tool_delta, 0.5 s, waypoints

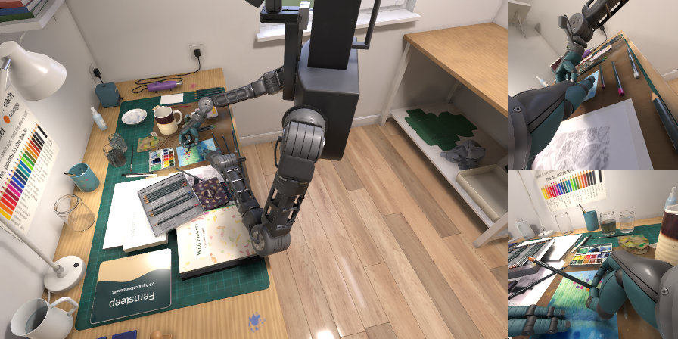R -348 914 962, 12 71 -70, -99 1 -16, 0, tips 18 36 106, 19 53 107, 6 45 62, -10 44 56. L -218 953 875, -14 97 21, 55 26 -80, 21, tips 55 -104 75, 24 -134 107, 4 -147 109, -15 -136 107. Base. Camera 1678, -3 75 67, 100 5 0

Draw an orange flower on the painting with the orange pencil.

R503497500501500499500t502514493i504483485m500499501r500499500 L500510510494500500485t500500500i500511508m500502502r500504503 B501500500
